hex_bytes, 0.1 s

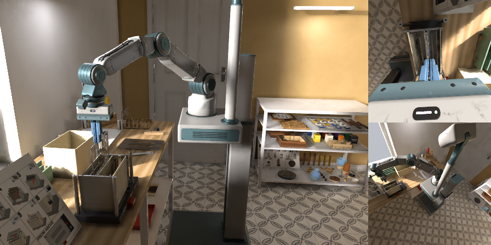R -298 347 950, 0 100 1, -100 0 6, 2. Base. Camera 623, 0 29 96, 100 -1 0

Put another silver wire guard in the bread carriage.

7FE7FF81F800800800FFF800800800
